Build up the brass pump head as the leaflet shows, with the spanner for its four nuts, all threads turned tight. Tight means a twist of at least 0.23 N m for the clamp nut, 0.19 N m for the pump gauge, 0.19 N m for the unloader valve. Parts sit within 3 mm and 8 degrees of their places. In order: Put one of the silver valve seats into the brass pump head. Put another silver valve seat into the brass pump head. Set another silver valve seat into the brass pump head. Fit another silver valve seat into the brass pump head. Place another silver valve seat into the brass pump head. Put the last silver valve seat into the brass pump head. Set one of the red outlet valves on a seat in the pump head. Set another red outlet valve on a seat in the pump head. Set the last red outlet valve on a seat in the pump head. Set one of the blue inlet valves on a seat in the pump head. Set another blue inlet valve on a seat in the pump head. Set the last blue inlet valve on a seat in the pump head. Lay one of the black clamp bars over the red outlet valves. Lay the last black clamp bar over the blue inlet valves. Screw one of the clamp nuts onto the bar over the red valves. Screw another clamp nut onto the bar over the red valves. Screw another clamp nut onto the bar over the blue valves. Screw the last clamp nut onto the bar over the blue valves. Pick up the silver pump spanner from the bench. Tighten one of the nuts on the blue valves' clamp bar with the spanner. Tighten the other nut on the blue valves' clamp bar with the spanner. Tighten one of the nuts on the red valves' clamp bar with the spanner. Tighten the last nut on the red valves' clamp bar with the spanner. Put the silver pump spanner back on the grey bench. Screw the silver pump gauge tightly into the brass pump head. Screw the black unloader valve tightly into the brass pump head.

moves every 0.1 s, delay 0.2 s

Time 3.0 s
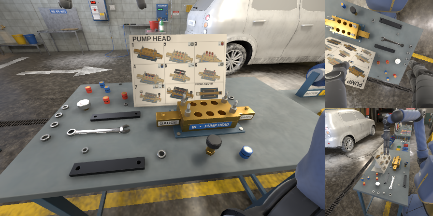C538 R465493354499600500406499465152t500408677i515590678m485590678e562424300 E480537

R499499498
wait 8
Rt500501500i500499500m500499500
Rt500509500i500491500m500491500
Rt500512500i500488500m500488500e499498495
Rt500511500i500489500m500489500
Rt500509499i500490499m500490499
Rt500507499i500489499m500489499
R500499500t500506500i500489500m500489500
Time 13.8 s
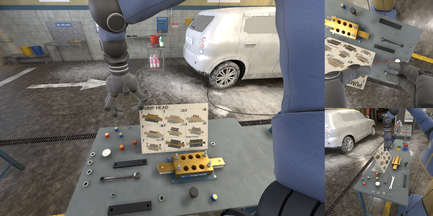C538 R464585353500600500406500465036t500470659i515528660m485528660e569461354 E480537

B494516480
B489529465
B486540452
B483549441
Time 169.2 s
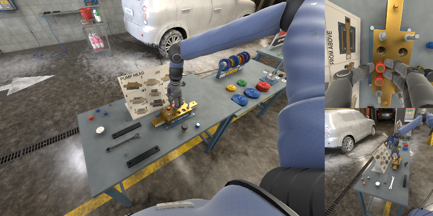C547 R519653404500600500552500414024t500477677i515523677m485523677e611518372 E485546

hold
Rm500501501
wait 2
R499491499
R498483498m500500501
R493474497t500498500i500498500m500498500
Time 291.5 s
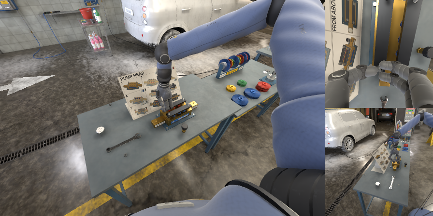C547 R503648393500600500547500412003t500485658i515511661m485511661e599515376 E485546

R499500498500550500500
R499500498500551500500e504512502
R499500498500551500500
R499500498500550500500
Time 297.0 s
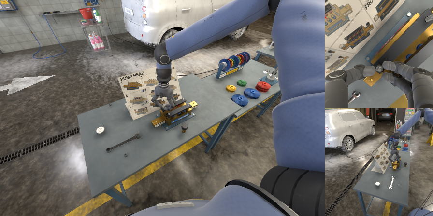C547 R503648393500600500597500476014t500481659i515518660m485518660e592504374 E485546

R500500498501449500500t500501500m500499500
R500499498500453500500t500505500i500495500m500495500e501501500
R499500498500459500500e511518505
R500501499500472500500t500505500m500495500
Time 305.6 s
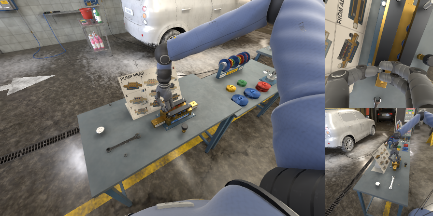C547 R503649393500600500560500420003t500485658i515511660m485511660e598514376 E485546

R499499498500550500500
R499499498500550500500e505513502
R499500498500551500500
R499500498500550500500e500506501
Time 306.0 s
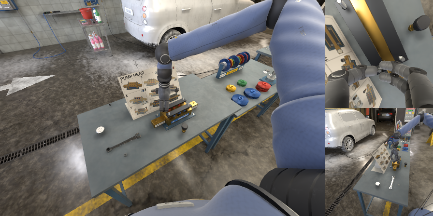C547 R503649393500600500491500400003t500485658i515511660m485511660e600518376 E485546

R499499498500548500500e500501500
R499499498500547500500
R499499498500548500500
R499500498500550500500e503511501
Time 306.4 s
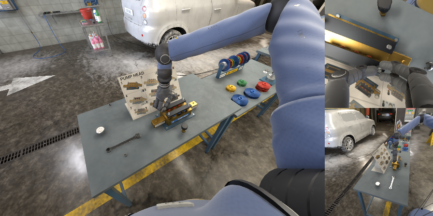C547 R503649393500600500428500431003t500485658i515511660m485511660e601520377 E485546

R498500498500551500500
R498499498500551500500
R498499499500548500500e504509501
R498500499500543500500
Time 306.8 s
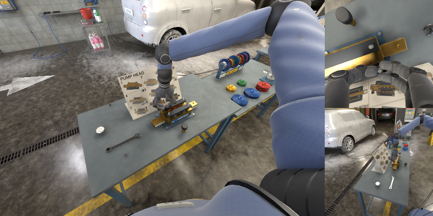C547 R503649393500600500400500494003t500485658i515510660m485511660e602523377 E485546

R498500499500538500500
R498499499500533500500
R498499499500530500500e503504500
R498499499500529500500e498498500
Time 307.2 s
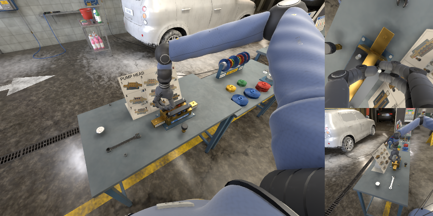C547 R503649393500600500416500555003t500485658i515510660m485511660e603527378 E485546

R498499499500529500500e498498500
R498499499500529500500
R498499499500524500500t500504498i500497498m500497498
R498499499500514500500t500501500i500499500m500499500
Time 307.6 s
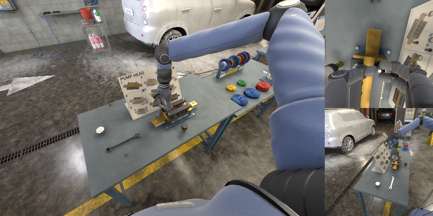C547 R503649392500600500447500585003t500485658i515510660m485511660e603527378 E485546

Rt500499500i500501500m500501500
Rt500497500i500503500m500503500
Rt500496500i500505500m500505500
Rt500495500i500505500m500505500
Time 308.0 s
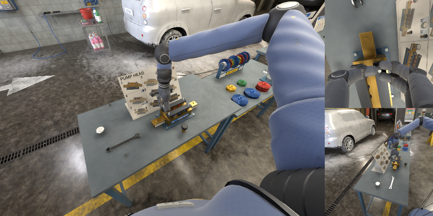C547 R503649392500600500468500595003t500485659i515510660m485511660e603528378 E485546

Rt500498500i500505500m500505500
Rm500503500
hold
hold
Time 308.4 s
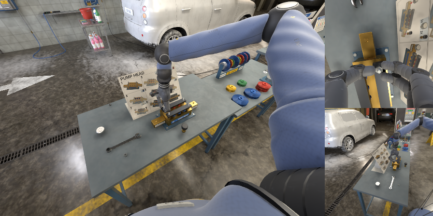C547 R503649392500600500467500594013t500480659i515515660m485516660e603528378 E485546

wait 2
R499492499501500499500e499491499
R500486499501499498500e494479498
R502483502501495498500e493471496
R506485507501490498500e498477495
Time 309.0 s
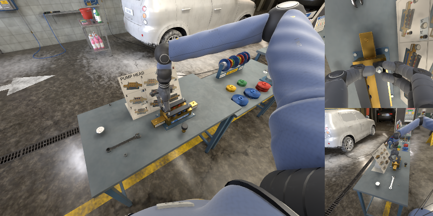C547 R503648392500600500467500594015t500481659i515517660m485518660e603527377 E485546

R513488516500482498500e507486494
R520492523500474499500t500497500i500504500m500504500e511492493
R525496529499467500500t500493500i500507500m500507500e513488491
R527498532500463500500t500494500e513488491
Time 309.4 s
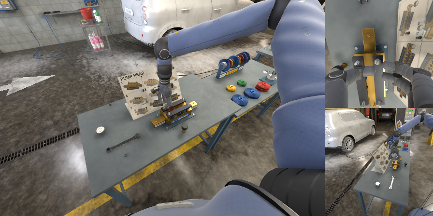C547 R506643396503600501454500589015t500481659i515517660m485518660e602517376 E485546

R527500534500462500500
R527502534500461500500
R528504534500461500500e512501495
R529504533500461500500e510499495
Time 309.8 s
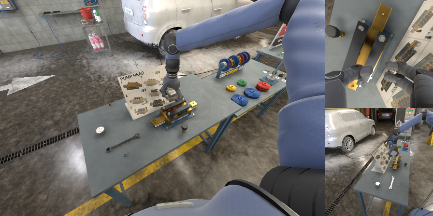C547 R517642409502600501417501555027t500475658i515524660m485524660e608513372 E485546

R529503533500461501500e507498496
R529504534501460501500e506499497
R528505535501460501500e504500498
R528506535502459501500e501501500
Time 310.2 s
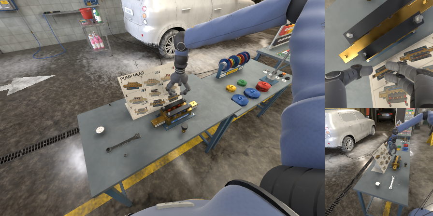C547 R529644424500600501400500502028t500474658i515524660m485524661e612512369 E485546

R527505535502459501500e498500501
R526505535502459501500e494500503
R523506536502458500500e487501506
R519505536502456500500e480500509
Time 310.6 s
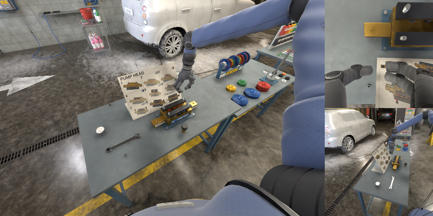C547 R541647439497600501415498447028t500474658i515524660m485525661e613511369 E485546

R512506536502454501500e474502512
R504506535502454501500e470506514
R494506532502456500500e473519516
R484505528502458500500e477532518
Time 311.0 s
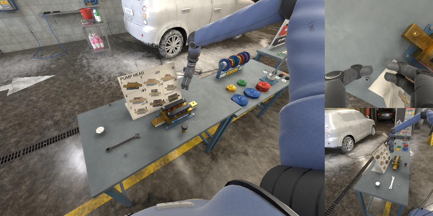C547 R549650454495600500463498407028t500474658i515524660m485525661e605510371 E485546

R472506525501459500500e472539520
R465507522501461500500e465538520
R464508518501466500500e463536518
R470508515501472500500e467532514
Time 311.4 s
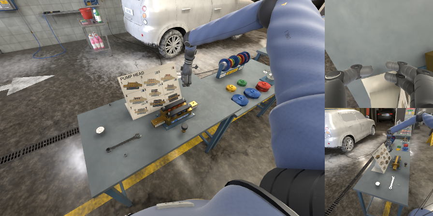C547 R543653467495600498523499403028t500474658i515524660m485525661e595519378 E485546

R480509510501481500500e475530511
R488508505501488500500e482524508
R495505501e492516504
hold
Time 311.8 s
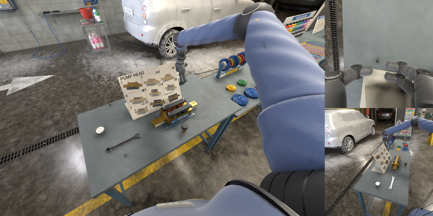C547 R531657474496600496560500420028t500474658i515524660m485525661e583531383 E485546

hold
R499498498500500500500
hold
hold
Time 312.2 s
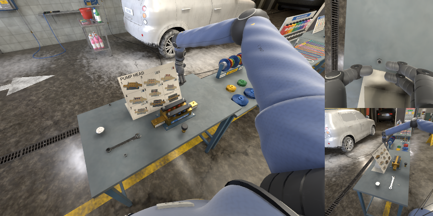C547 R530659474496600497564500423028t500474658i515524660m485525661e582533384 E485546

R499505498e498514502
R500511498e499523503
R500519497
R500522498
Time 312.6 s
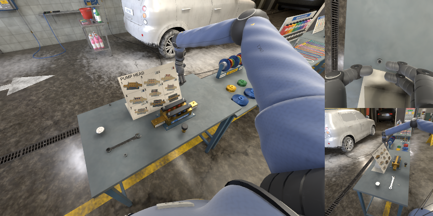C547 R530660474496600497564500423028t500474658i515524660m485525661e582535384 E485546

R499522498
R499518498
R499513498
R500509498
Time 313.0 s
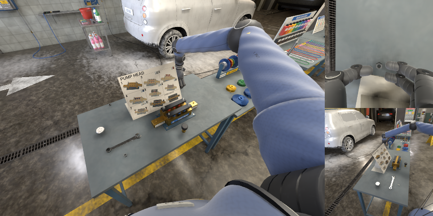C547 R530669474496600496564500423028t500474658i515524660m485525661e582542385 E485546

R500503499
hold
Ri500501501
hold
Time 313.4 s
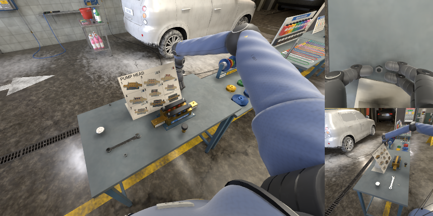C547 R530673474496600496564500423027t500474658i515524659m485524660e581545386 E485546

Ri500501502
hold
Rt500499501
hold
Ri500502503
R500499499
R500498499t500504501i500498502m500496500
R500498499t500505500i500496501m500495500
Rt500505500i500495501m500495500
